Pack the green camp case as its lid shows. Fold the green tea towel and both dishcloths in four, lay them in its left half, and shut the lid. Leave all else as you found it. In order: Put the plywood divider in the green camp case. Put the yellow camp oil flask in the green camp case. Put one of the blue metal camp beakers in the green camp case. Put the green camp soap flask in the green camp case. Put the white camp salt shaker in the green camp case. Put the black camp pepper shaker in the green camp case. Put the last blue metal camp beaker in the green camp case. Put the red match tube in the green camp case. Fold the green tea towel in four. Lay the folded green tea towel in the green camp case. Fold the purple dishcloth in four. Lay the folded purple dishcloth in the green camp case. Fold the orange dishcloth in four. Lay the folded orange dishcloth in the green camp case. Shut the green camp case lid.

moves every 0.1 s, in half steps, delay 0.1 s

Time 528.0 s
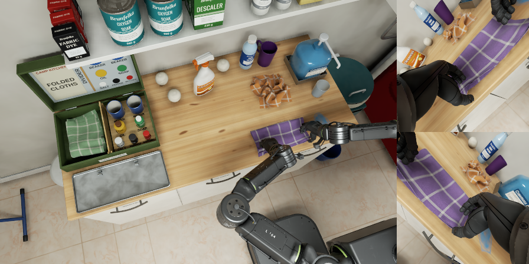C569 R623785358505599489458512590039t513514604i518564605m504565605r489565602l477567592e705722335 L581787340501599490516490402038t513486605i518435605m504436605r490435602l477433591e530726270

R499500521
R499500515
hold
hold
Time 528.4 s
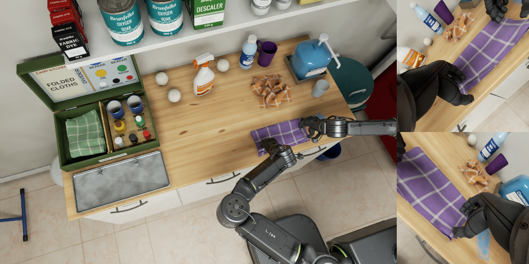C569 R623785363506599488458514590039t513514604i518564605m504565605r489565602l477567592e704723336 L581787340501599490516490402038t513486605i518435605m504436605r490435602l477433591e530726270

hold
hold
R497496499503492501500t500494500i500506500m500505500r500506500l500506500e502494499 L497494490508500499500t500506500i500495501m500494500r500494500l500495500
R494494500503484503500t500489500i500511500m500511500r500511500l500510499 L492488484517502501500t500511500i500489501m500488500r500489500l500490500
R490490501506474504500t500484500i500516500m500516500r500516500l500513497 L487484473528504503500t500516500i500485500m500485500r500485500l500487498
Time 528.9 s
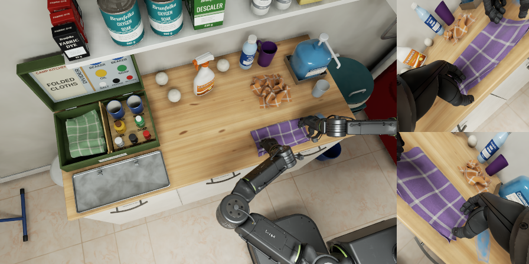C569 R622785364506599489456513589044t513511605i518568605m504568605r489568602l477571592e704723336 L581786340502600492516492402044t513488605i518432605m504433605r490432603l477430592e530726269

R485488501508466506500t500483499i500516500m500517500r500516500l499513495 L485480467535506505500m500489500
R484486501509462508500t500486499i500511500m500514500r500514500l499511495 L484480463539506504500l500496498
R484488501509460510500i500507499 L484480463541506503500l500498499
R484488501509460508500t500496499i500504499 L486482463541506503500
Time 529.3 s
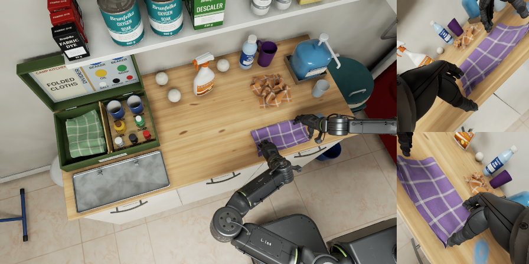C569 R619783364504600494438507578081t512492604i518586605m503587606r489588603l476586587e705723336 L578783335499599513512513402071t513502605i518419605m503420605r490419603l477420590e524728260

R483492499509462508500 L488482462540506506500
R480494498506462506500e500500500 L491486461539504504500
R479496499504460507500 L493492460539504504500
R478496497503458503500 L498496461539502504500
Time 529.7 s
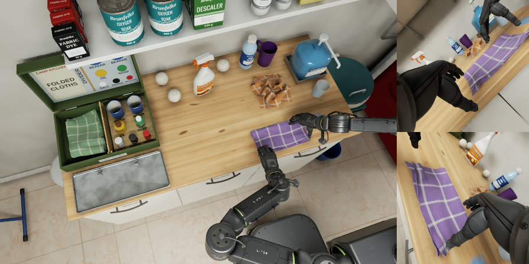C569 R616782365501600499421501562081t513490603i518589604m503589606r489590603l476588586e707723335 L576780329497593537509537408071t513503605i518419605m503419605r490419602l477420590e520732247

R478500497501458504500 L500498462539502504500
R479500494501460502500 L504498461539502502500
R477502495501460502500 L506500460539504502500
R477502493501460502500 L506504460539504502500e501524464
